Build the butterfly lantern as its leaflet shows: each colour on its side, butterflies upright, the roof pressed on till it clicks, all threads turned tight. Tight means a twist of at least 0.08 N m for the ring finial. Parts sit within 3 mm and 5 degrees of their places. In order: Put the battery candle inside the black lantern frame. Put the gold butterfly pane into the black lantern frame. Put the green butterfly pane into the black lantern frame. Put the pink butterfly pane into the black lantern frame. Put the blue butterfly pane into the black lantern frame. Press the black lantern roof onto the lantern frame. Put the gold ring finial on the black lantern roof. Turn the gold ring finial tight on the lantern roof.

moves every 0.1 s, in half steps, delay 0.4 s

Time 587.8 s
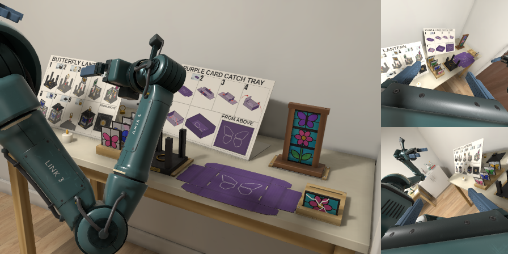C520 R453548460433524570573539556110e464595384 L375522529585544529533498406110e290561527

hold
B504499503
B514495510
B528491519
B542487528
B551485534
B555484538
B556484538
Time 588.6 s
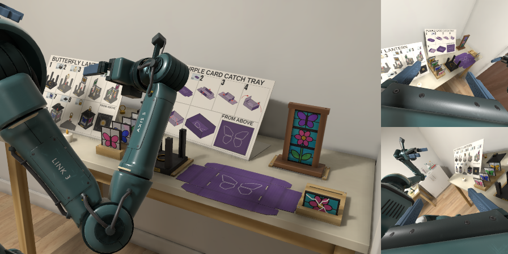C520 R455548464432524569572538558110e467595386 L376522531584544531535498406110e291561527

B552485536
B544487531
B533490523
B520493514
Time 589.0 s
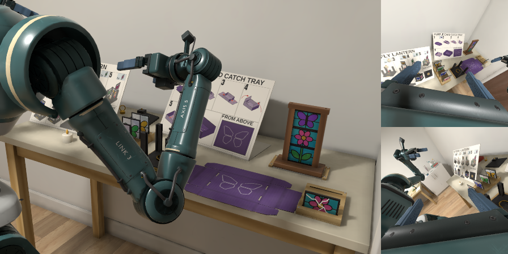C520 R469548487425524562566539565110e487595409 L384522545581544539545498410110e299561532

hold
hold
hold
hold
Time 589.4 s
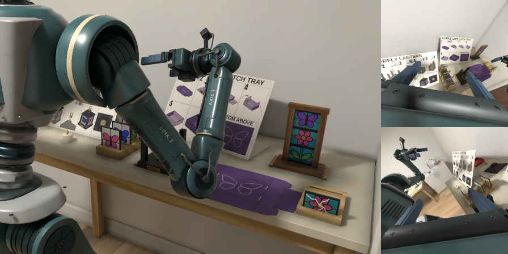C520 R479548506420524555560539570110e505595432 L389522557577544546552498415110e305561537

hold
hold
hold
R513500492496506495500 L500524503494498505460
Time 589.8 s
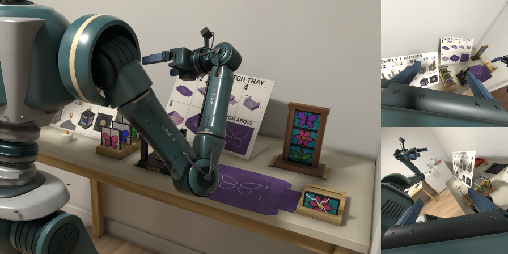C520 R479548506420524555560539570110e506595434 L388522557577544546552498415110e306561537

R528500486491512488500 L503550510486494512460
R543500477489518482500 L503574512479492517460
R552500472487522478500 L502590514474490521500
R556498470485524476500 L502596514470488523500
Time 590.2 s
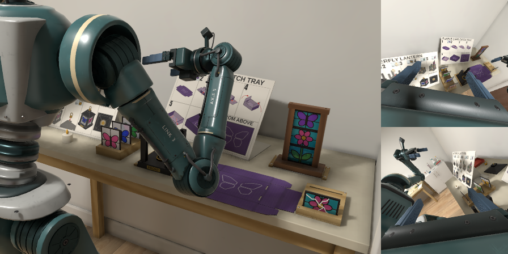C520 R479548506420525555560539570110e506595434 L388523557577545546552498415109e306561537

R559498469485526476500 L502598514470488523500
R559500469485526476500e531452446 L502598514472488524500
R557500468484526475500e530450445 L502598514473486525500
R558498466485526476500e522452451 L502596514473486525500
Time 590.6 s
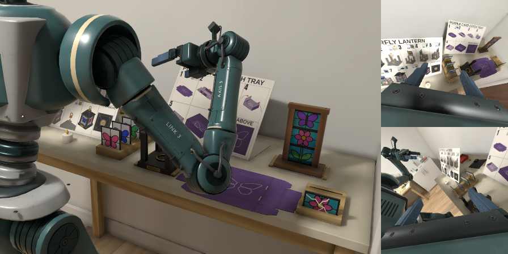C520 R489548501434541563575535557110e512590428 L389540560567562542558491419074e305563534

R560496468485526476500e519452449 L502596514475486523500e516506515
R561496466485526476500e515452451 L501596516476486525500e528522519
R561496466487526478500e510456454 L500596513475484526500e537530521
R558496466487526478500e505462461 L500594513477484527500
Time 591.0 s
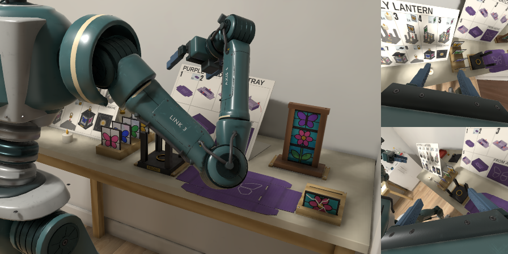C520 R502547493456558568590525537110e519580417 L390561563550580532568487428065e302561533

R554496468487524478500e502464464 L502594511479484527500e537522521
R541496476491518483500e501474476 L502594511479484527500e534516521
R528498483494512488500 L500592513478484526500e536512522
R516500492 L500588513479484524500e537512521
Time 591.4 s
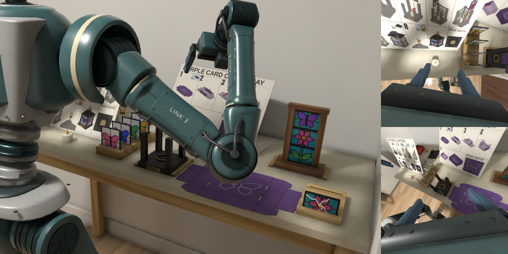C520 R515546486481571568598511516110e522570407 L390582566531593520578488439065e308565537

R505500496498502499500 L500584510483486522500e539520515
L501568506489492514500
L499550502495496506500
L498526499
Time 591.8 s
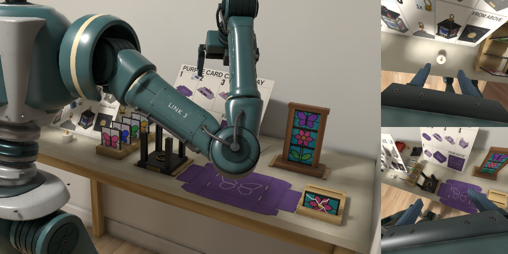C520 R523546481497576565600500504110e522565402 L390603569509599507587495451065e316569541

hold
hold
hold
hold
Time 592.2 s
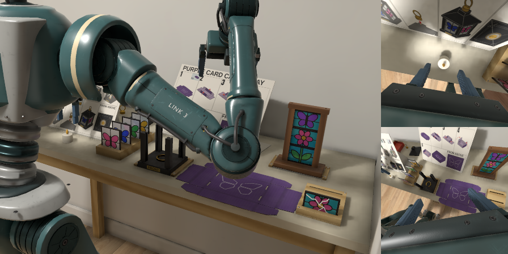C520 R523546481498577564600501503110e522565402 L390616571500600500590500456065e322573543

L498522496500500500490
L494542491
L493552492
L495552496
L500548497
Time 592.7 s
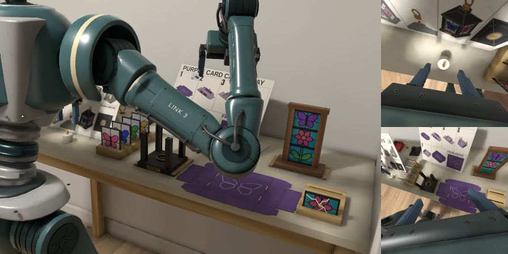C520 R523546481498577564600501503110e522565402 L390617570500600500590500456065e322573542

L500538500
L500522500
hold
hold
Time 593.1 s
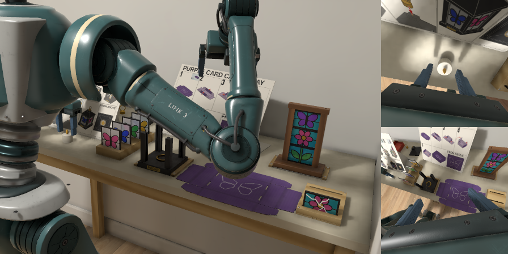C520 R523546481498577564600501503110e522565402 L389628569500600500590500456055e321576540

L500500500501502498460
L500500500500502500460
L500498500500500500460
L502498501500500500460
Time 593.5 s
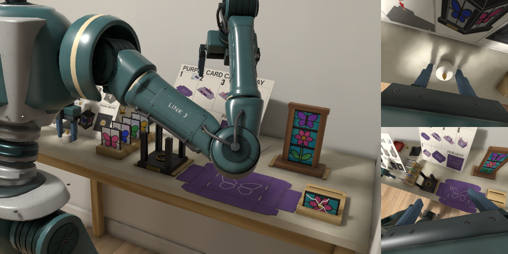C520 R523546481498577564600501503110e522565402 L389632569500600500590500456055e321577539

L500500500500500500463
hold
hold
hold
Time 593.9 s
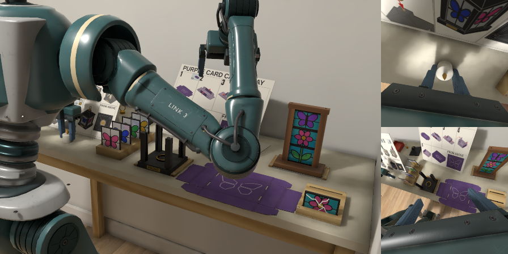C520 R523546481498577564600501503110e522565402 L389632569500600500589500455036e321577539

L500474500
L500446500
L500420503
L502404501
L504394498500500500500e500454533
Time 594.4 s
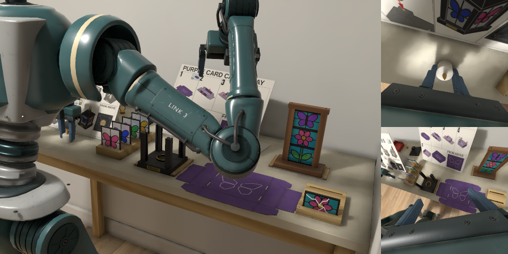C520 R523546481498577564600501503110e522565402 L389632569500600500589500455035e321577539

L512394494e503436542
L532406487e522438547
L557422478e545448550
L581450469e567458551
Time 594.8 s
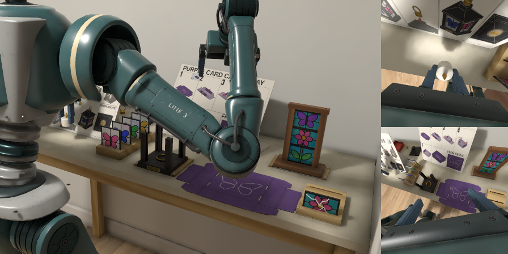C520 R523546481498577564600501503110e522565402 L389613569501600500589500455035e320572542

L593474463e579462548
L599490462e584464541
L599498462501500498500e590464533
L600500461e597476524
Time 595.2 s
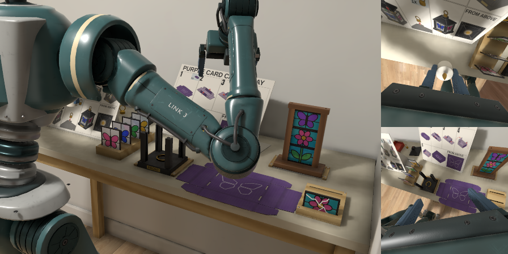C520 R523546481498577564600500503110e522565402 L398594565500600501589500455035e325560552

L600500461e599484515
L600500461e602484508
L599498459e601488499
L599498459e603494490
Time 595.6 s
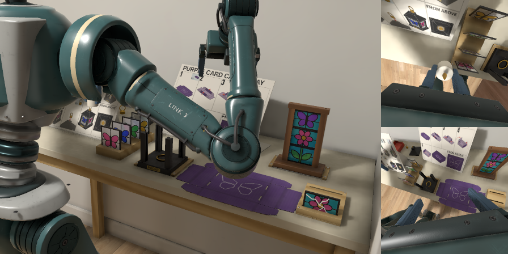C520 R523546481498577564600500503110e522565402 L420593557500600500589500455035e344552561

L599500459
L600500461
L600500461
L599502459
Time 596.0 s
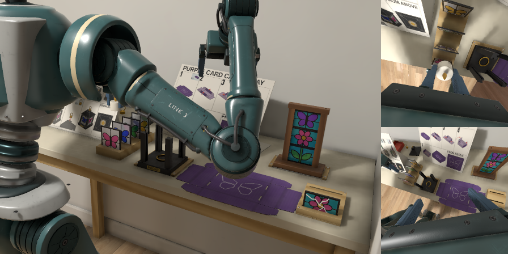C520 R523546481498577564600500503110e522565402 L441592548500600500589500455035e366548563

L595506461
L587524465
L573544473
L548564484
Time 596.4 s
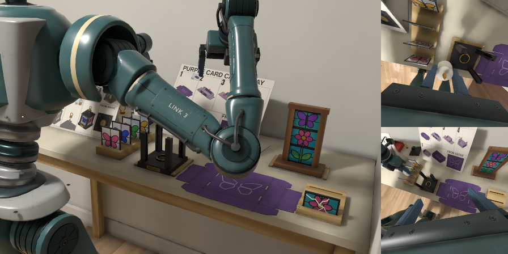C520 R523546481498577564600500503110e523565402 L463593539500600500589500455035e388547557

L523578493501500498500
L508586499
L502582501
L499566502
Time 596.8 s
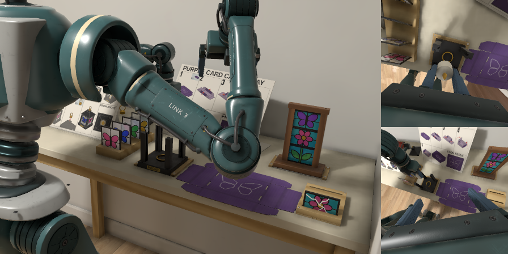C520 R523546481498577564600500503110e523565402 L481599532500600500589500455035e406547546

L500548500
L500526500
hold
hold
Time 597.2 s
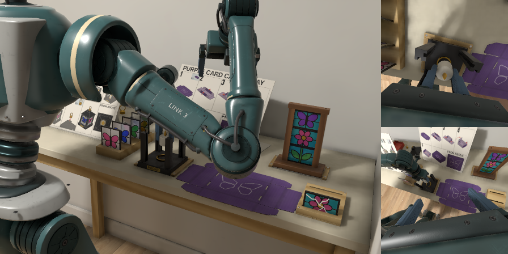C520 R523546481498577564600501503110e522565402 L483617531500600500589500455035e409555542

hold
hold
hold
hold
L496508495
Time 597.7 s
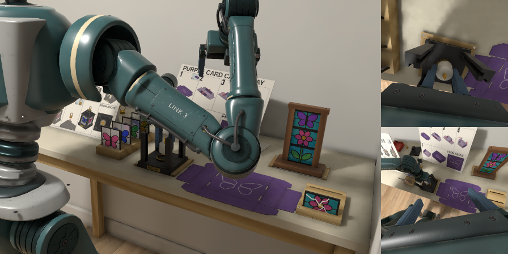C520 R523546481498577564600501503110e522565402 L483622531501600500589500455035e409558540

L494518491
L494520491
L496518495
L498518499
L500516500
L500508500
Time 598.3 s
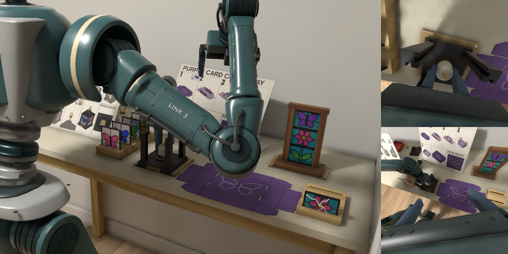C520 R523546481498577564600501503110e522565402 L482624530501600500589500455035e408559540

L500502500
hold
hold
L500500500500500500514
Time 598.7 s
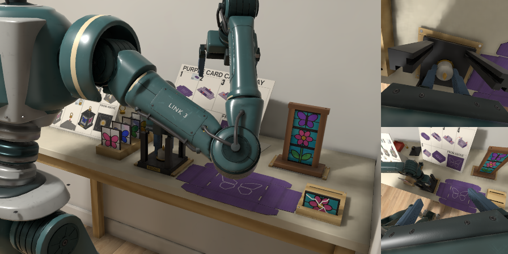C520 R523546481498577564600501503110e522565402 L482627529501600500589500455035e408561539

hold
hold
hold
L500486500
L500462500
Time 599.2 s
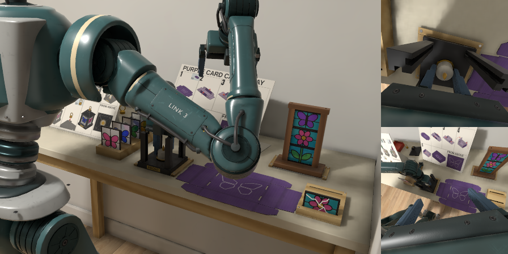C520 R523546481498577564600501503110e522565402 L482627529501600500589500455043e408561539

L500434500
L500410500
L497406508500508500474
L488420526500524500500
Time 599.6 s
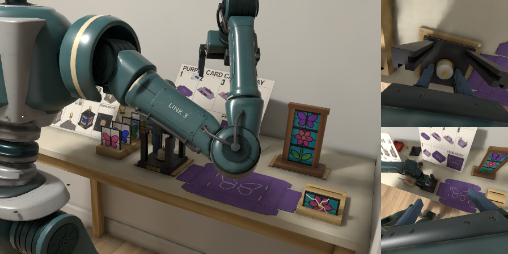C520 R523546481497577564600501503110e522565402 L482625529501600500589500455049e408561540

L477446550498542499500
L468478569497558498500
L462500579498568496500
L460506583501570496500
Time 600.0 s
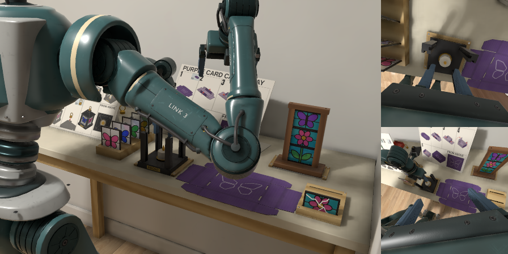C520 R523546481497577564600501503110e522565402 L481607531501600501587499451040e407552544

L460504583501572496500
L461504581501572496500
L460504583501570496500
L458504581501572496500
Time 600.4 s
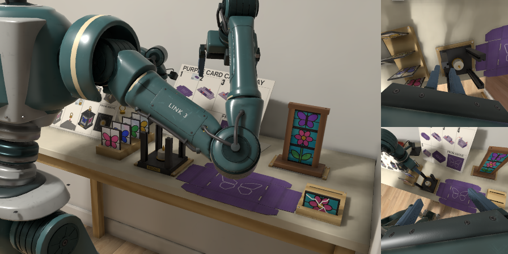C520 R523546481497577564600501503110e522565402 L474602546504600499557497418023e399548551

L461504581502570494500
L462504577502568494500
L469504564502558494500
L476504547501544496500
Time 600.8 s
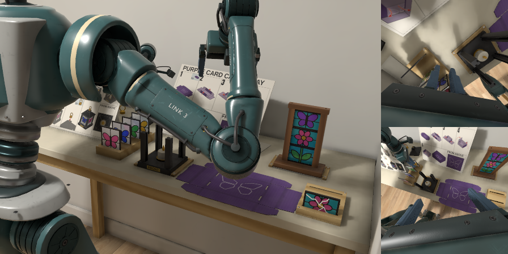C520 R523546481497577564600501503110e522565402 L465603564506600498508497400023e389547557

L485502529501526498500
L494500511500510500500
L499500502500502500500
hold
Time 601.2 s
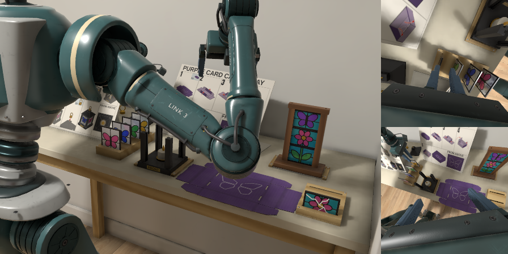C520 R523546481498577564600501503110e522565402 L458604579509600496462499407023e382546560

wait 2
L500518503
L501536506
L500548503500498500500
L500546500
